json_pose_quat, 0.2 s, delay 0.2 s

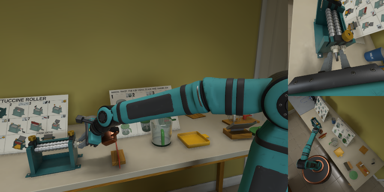R 589 316 102, 62 44 -65, 78 -24 58, 24. Base. Camera -170 430 472, 84 -49 -23, -51 -86 -3
{"arm": {"position": [0.589, 0.316, 0.102], "rotation": [0.050, 0.668, 0.616, 0.415], "gripper": 0.024}, "base": [0.000, 0.000, 0.000]}

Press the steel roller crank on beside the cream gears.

{"arm": {"position": [0.566, 0.298, 0.126], "gripper": 0.023}}
